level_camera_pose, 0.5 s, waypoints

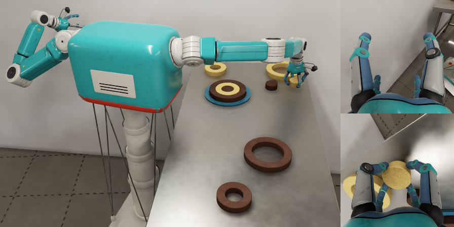R 557 923 1540, 13 98 13, -99 14 -8, 53, tips 0 -32 123, 33 0 123, 0 34 123, -33 0 123. L -537 673 1780, 55 55 62, 83 -29 -48, 126, tips 0 73 123, 73 0 123, 0 -73 123, -73 0 123. Base. Camera 962, -4 57 82, 100 7 0
R639731635513598513401514492053t500500500i500500500m500500500r500500500 L366668695555555562583471452126t500500500i500500500m500500500r500500500 B500500500

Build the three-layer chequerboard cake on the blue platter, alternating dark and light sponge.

R602722633506599515410512458038t500512496i483500494m500483494r518500494
